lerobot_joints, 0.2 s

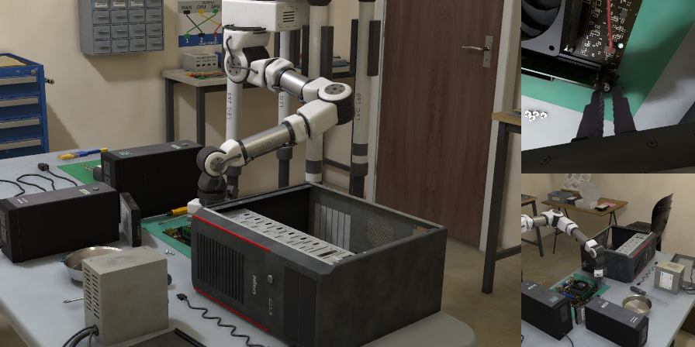R joints -84 82 111 110 107 71 132, 635 217 21, 5 1 -100, -32 95 0, 12. Torso joints 675. Base. Camera 1935 1401 731, -75 -60 -28, -63 78 1
{"j1.pos": -84.4, "j2.pos": 82.3, "j3.pos": 110.6, "j4.pos": 109.8, "j5.pos": 106.8, "j6.pos": 71.5, "j7.pos": 131.8, "grip.pos": 11, "t1.pos": 675.1, "forward.pos": 0.0, "left.pos": 0.0, "turn_left.pos": 0.0}

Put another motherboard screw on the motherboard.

{"j1.pos": -84.5, "j2.pos": 82.6, "j3.pos": 109.0, "j4.pos": 110.3, "j5.pos": 106.0, "j6.pos": 72.9, "j7.pos": 131.9, "grip.pos": 11, "t1.pos": 675.4, "forward.pos": 0.0, "left.pos": 0.0, "turn_left.pos": 0.0}
